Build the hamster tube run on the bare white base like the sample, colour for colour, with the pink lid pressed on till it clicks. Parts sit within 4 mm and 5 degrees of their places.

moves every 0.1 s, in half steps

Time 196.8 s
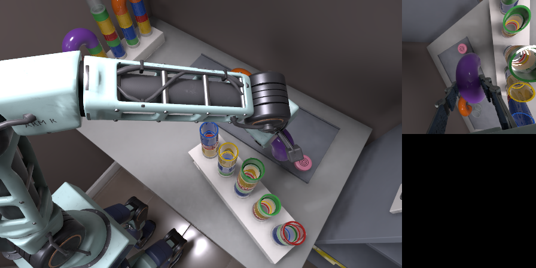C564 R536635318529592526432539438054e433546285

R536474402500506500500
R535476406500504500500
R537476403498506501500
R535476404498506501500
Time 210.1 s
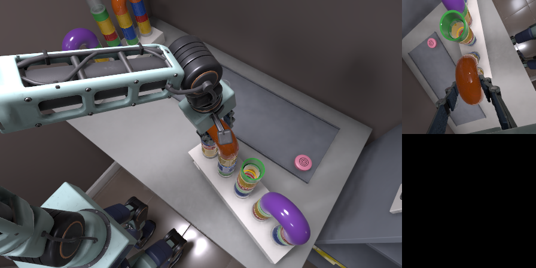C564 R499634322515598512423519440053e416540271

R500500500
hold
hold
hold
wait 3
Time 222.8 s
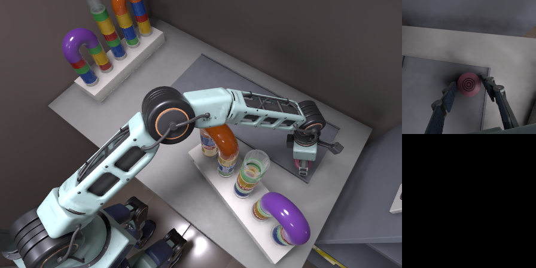C564 R574695321528596493476500403059e474596311

hold
hold
hold
hold
R495470497
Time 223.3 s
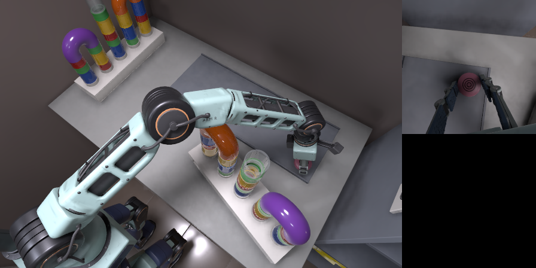C564 R574695321528596493476500403056e474596312

R488440495e478462502
R476416488500504500500
R466410482500508500500
R459406480500510500500
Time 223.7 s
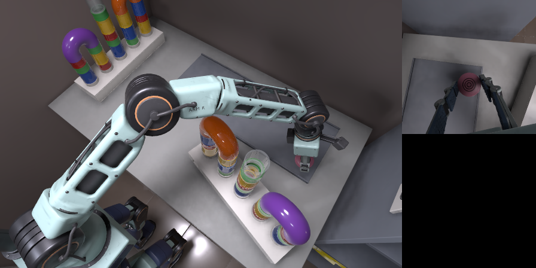C564 R570679319529595493473501404056e467584311

R455408477498510501500
R455410477499510502500
R455412477499510502500
R457412476498510501500
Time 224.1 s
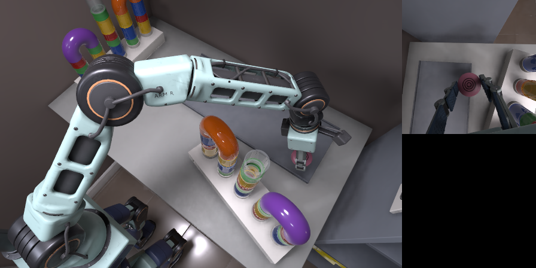C564 R561662314528595491467501406056e456570309

R455412477498510501500
R455408477501510502500
R455410477501510502500
R457412476498510501500e454466481
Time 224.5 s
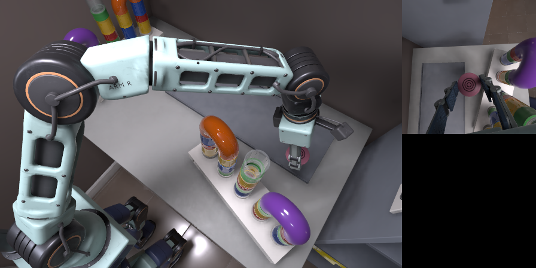C564 R550640309527596489460501408056e445559304

R455412477498510501500e454468481
R455410477499510502500
R455408477501510502500
R455412477500512500500
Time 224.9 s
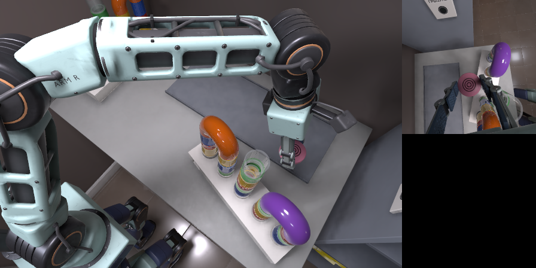C564 R539620303526596487453501412056e435552298

R455418477498514501500
R459450480498512501500
R471486485498508501500
R483502492
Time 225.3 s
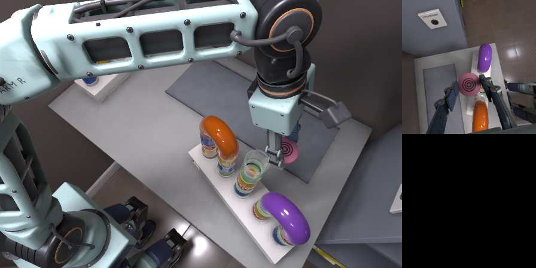C564 R531609299525595484446500416056e427547292

R496502499501502502500
hold
hold
R474500496
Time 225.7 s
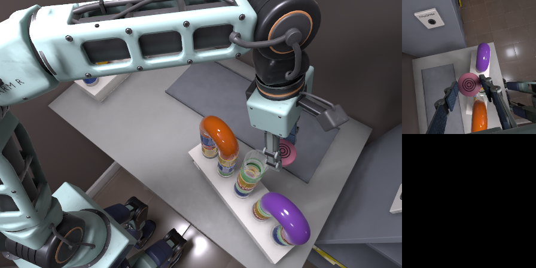C564 R530609298524596484445500416056e427547292

R450502492
R443504488
R456506491
R476510496
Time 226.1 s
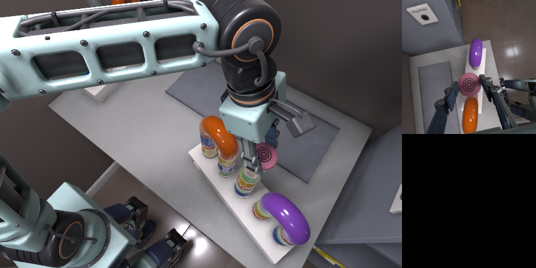C564 R520610297525596484445501416056e419542281

R491512498
R500512500
R502512499
R500512500
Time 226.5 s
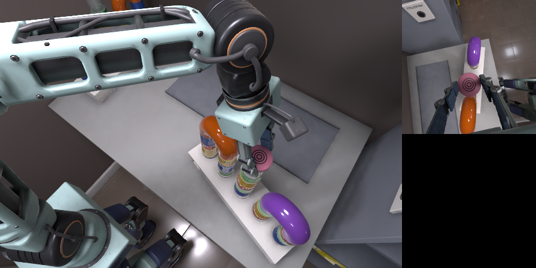C564 R519613296524596484445500416056e418542281

R498510501
R498506501
R500502500
hold
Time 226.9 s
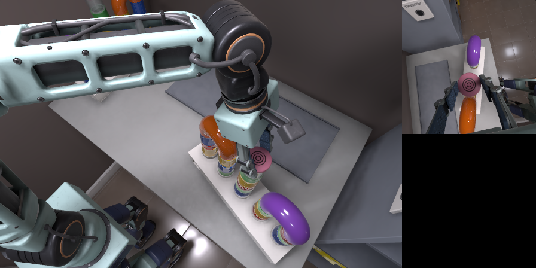C564 R519614296524596484445500416056e418542281

hold
R500504500
R500508500
R500514500
R500518500
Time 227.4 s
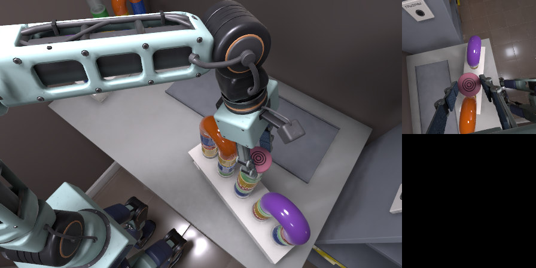C564 R519615296525596484445500416056e418542281

R500522500
R501524502
hold
hold
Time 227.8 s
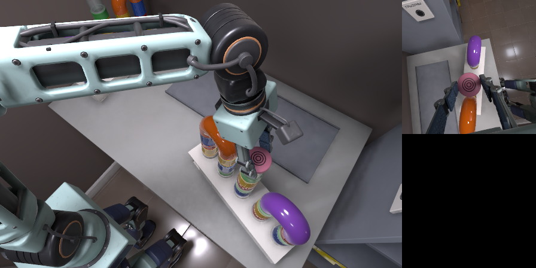C564 R519615296525595484445501416057e418542281

hold
R500512500499500502517
R500504500
R500500500
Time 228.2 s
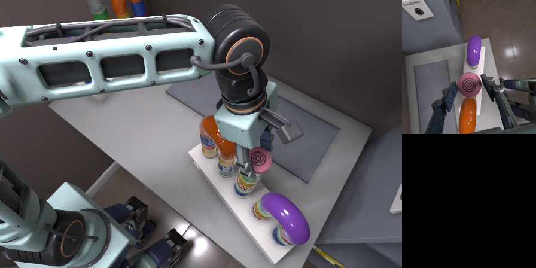C564 R519616297524596483445499416070e418542281

R498490501
R493472504
R487450512502500499504
R472432520
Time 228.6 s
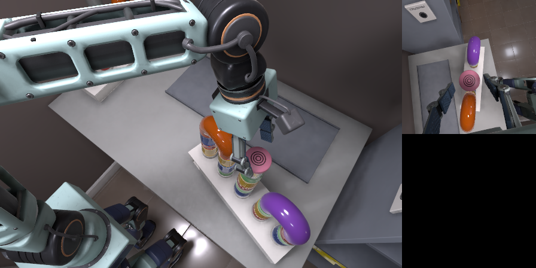C564 R517608298525596484445500416078e417541279

R463428524500500500500
R464438522
R472454520
R484474510
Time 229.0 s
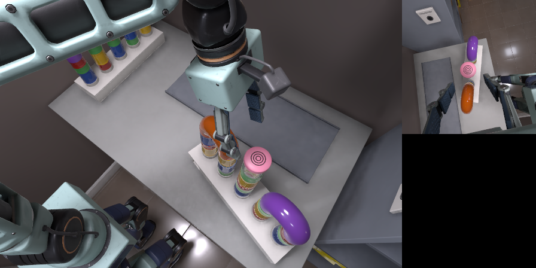C564 R510596303525596484445501416078e415540273

R495492503498500501503
hold
R500502500500500500500
hold
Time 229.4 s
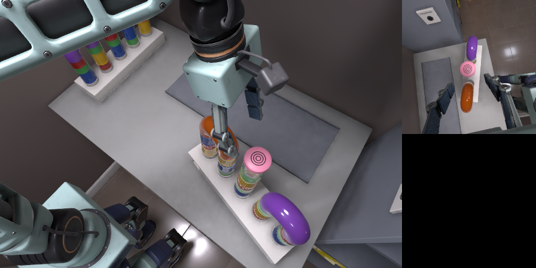C564 R509595303525595484445500416081e415540273

hold
hold
hold
hold
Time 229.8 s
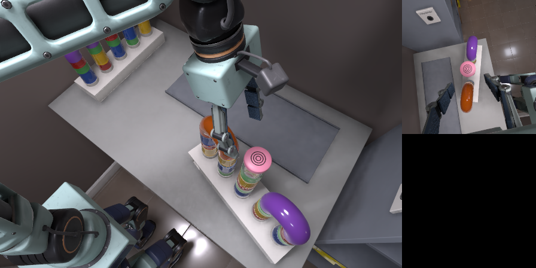C564 R509595303525595484445500416081e415540272

hold
hold
hold
hold
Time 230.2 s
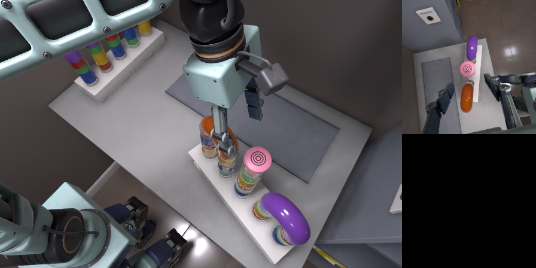C564 R509595303525595484445500416081e415540273

done
